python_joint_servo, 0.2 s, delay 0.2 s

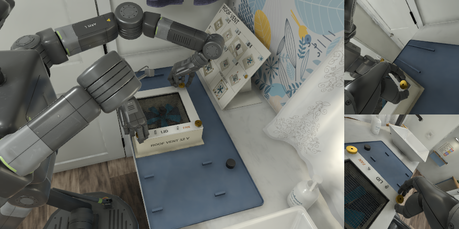R joints 121 -17 -117 98 112 -91 169, 323 50 112, 0 0 -100, 36 -93 0, 29, tips 15 25 124, 24 69 125, 6 69 125, -10 42 59, -22 40 54. L joints 98 25 -113 52 114 -115 -171, 502 287 112, 0 -1 -100, 97 -26 0, 30, tips 15 -24 125, 24 -69 126, 6 -68 125, -10 -41 59, -22 -40 54. Torso joints 346. Base. Camera 354 -525 822, 9 67 -74, 99 -12 2
right.servo_j([2.113, -0.293, -2.045, 1.704, 1.957, -1.580, 2.947])
right.gripper.move(0.029)
right.move_thumb(0.015, 0.025, 0.124)
right.move_index(0.024, 0.069, 0.125)
right.move_middle(0.006, 0.069, 0.125)
right.move_ring(-0.010, 0.042, 0.059)
right.move_little(-0.022, 0.040, 0.054)
left.servo_j([1.717, 0.440, -1.976, 0.906, 1.986, -2.015, -2.984])
left.gripper.move(0.030)
left.move_thumb(0.015, -0.024, 0.125)
left.move_index(0.024, -0.069, 0.126)
left.move_middle(0.006, -0.068, 0.125)
left.move_ring(-0.010, -0.041, 0.059)
left.move_little(-0.022, -0.040, 0.054)
torso.move(0.346)
base.move(0.000, 0.000, 0.000)

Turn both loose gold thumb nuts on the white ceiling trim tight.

right.servo_j([2.057, -0.226, -1.967, 1.815, 1.753, -1.623, 2.834])
right.move_index(0.023, 0.069, 0.125)
right.move_ring(-0.010, 0.041, 0.064)
right.move_little(-0.022, 0.040, 0.058)
left.servo_j([1.698, 0.450, -1.948, 0.827, 2.082, -2.017, -2.800])
left.move_middle(0.006, -0.069, 0.126)
left.move_ring(-0.010, -0.040, 0.065)
left.move_little(-0.022, -0.039, 0.058)
